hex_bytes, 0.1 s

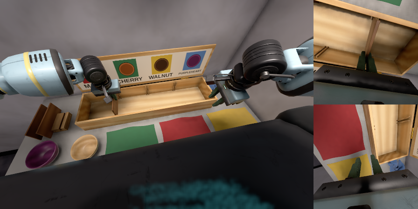R 240 350 265, -4 98 20, -19 -20 96, 30. L -225 434 341, -3 98 18, -98 0 -20, 5. Base. Head -12 55. Camera 551, 0 82 57, 100 0 0

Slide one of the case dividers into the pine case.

800800800800800800BAE811800860800800800FF8800800800800800
